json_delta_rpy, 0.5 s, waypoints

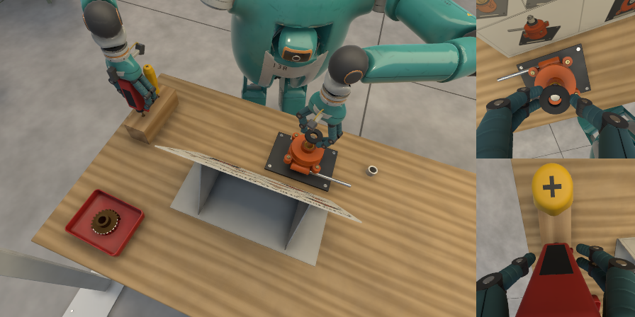R 281 -478 143, 1 0 -100, 44 90 1, 62, tips 0 -40 145, 12 39 146, -12 40 146. L 422 10 144, 0 0 -100, -70 -71 0, 39, tips 0 29 145, 12 -27 146, -12 -29 146. Base. Camera 822 -228 727, -50 5 -87, 4 100 3

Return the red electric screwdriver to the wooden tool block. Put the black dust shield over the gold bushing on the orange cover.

{"right": {"grip": 0.50, "thumb": {"thumb_x": 0.0, "thumb_y": -0.8, "thumb_z": 0.0}, "index": {"index_x": 0.0, "index_y": 0.4, "index_z": 0.0}}, "left": {"position": {"x": -0.6, "y": 0.2, "z": -11.4}, "grip": 0.20, "thumb": {"thumb_x": 0.0, "thumb_y": -10.4, "thumb_z": -2.7}, "index": {"index_x": 0.0, "index_y": 7.7, "index_z": -1.8}, "middle": {"middle_x": 0.0, "middle_y": 9.0, "middle_z": -1.0}}}
